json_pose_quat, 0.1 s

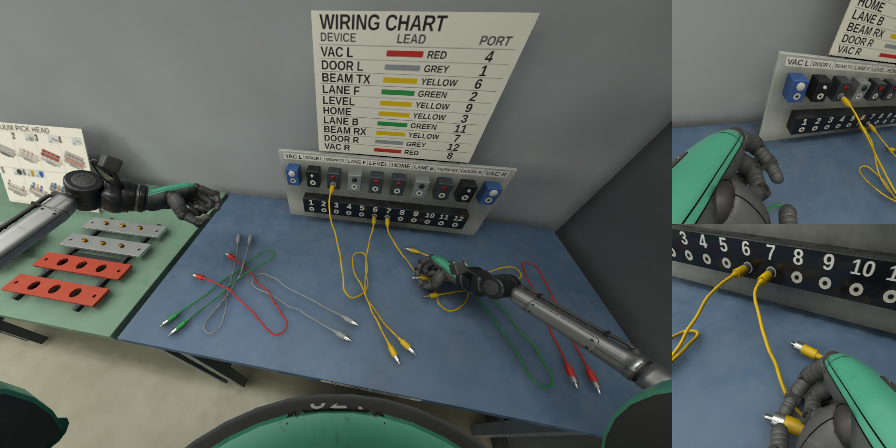R 438 -241 -1, 2 55 -83, 100 -4 0, 2, tips 19 32 107, 19 54 109, 6 45 66, -10 40 59, -21 40 54. L 481 290 217, -22 -73 -65, -97 24 5, 11, tips 17 -28 106, 17 -66 108, 6 -43 74, -10 -40 66, -22 -39 60. Base. Head 0 45. Camera 87 1 594, 70 0 -72, 0 -100 0
{"right": {"position": [0.438, -0.241, -0.001], "rotation": [0.198, -0.691, -0.663, -0.208], "gripper": 0.002, "thumb": [0.019, 0.032, 0.107], "index": [0.019, 0.054, 0.109], "middle": [0.006, 0.045, 0.066], "ring": [-0.010, 0.040, 0.059], "little": [-0.021, 0.040, 0.054]}, "left": {"position": [0.481, 0.290, 0.217], "rotation": [0.345, 0.568, -0.708, 0.241], "gripper": 0.011, "thumb": [0.017, -0.028, 0.106], "index": [0.017, -0.066, 0.108], "middle": [0.006, -0.043, 0.074], "ring": [-0.010, -0.040, 0.066], "little": [-0.022, -0.039, 0.060]}, "base": [0.000, 0.000, 0.000], "head": [-0.002, 0.784]}

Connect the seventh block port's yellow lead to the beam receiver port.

{"right": {"position": [0.436, -0.242, 0.002], "rotation": [0.201, -0.691, -0.663, -0.205], "gripper": 0.000, "thumb": [0.020, 0.050, 0.096], "index": [0.023, 0.034, 0.095], "middle": [0.006, 0.045, 0.063], "ring": [-0.010, 0.040, 0.058], "little": [-0.021, 0.040, 0.053]}, "left": {"position": [0.482, 0.290, 0.216], "rotation": [0.345, 0.568, -0.708, 0.240]}, "head": [-0.001, 0.782]}
